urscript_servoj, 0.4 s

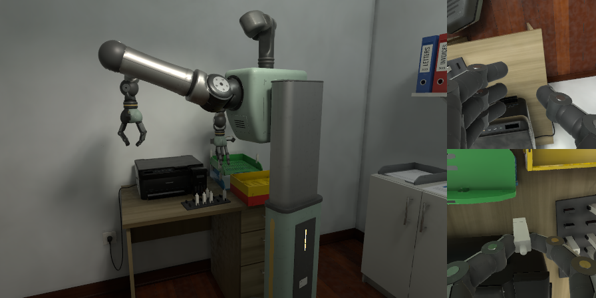R joints 102 20 -123 92 -61 10 -4, 549 -116 198, 0 0 -100, -97 25 0, 9, tips 0 -13 143, 23 79 144, 0 13 146, -23 83 143. L joints 145 66 -141 112 -84 19 8, 443 424 375, -1 0 -100, 50 87 0, 29, tips 0 25 145, 23 -22 147, 0 -22 147, -23 -23 147. Torso joints 818. Base. Camera -792 818 582, 80 -57 -19, -58 -81 -1
servoj([1.7836, 0.3442, -2.1452, 1.6107, -1.0609, 0.1745, -0.0625]) # right
rq_move(238) # right
set_thumb([0.000, -0.013, 0.143]) # right
set_index([0.023, 0.079, 0.144]) # right
set_middle([0.000, 0.013, 0.146]) # right
set_ring([-0.023, 0.083, 0.143]) # right
servoj([2.5376, 1.1450, -2.4608, 1.9634, -1.4673, 0.3346, 0.1421]) # left
rq_move(196) # left
set_thumb([0.000, 0.025, 0.145]) # left
set_index([0.023, -0.022, 0.147]) # left
set_middle([0.000, -0.022, 0.147]) # left
set_ring([-0.023, -0.023, 0.147]) # left
set_torso([0.818])
set_base([0.000, 0.000, 0.0000])

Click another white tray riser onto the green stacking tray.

servoj([1.8311, 0.3523, -2.2003, 1.3959, -1.0735, 0.3221, -0.2326]) # right
rq_move(255) # right
set_thumb([0.000, 0.017, 0.124]) # right
set_index([0.023, 0.078, 0.145]) # right
set_middle([0.000, -0.033, 0.110]) # right
set_ring([-0.023, 0.078, 0.145]) # right
servoj([2.5387, 1.1453, -2.4609, 1.9629, -1.4684, 0.3351, 0.1408]) # left
set_thumb([0.000, 0.024, 0.145]) # left
set_ring([-0.023, -0.024, 0.147]) # left
set_base([0.000, 0.000, 0.0001])
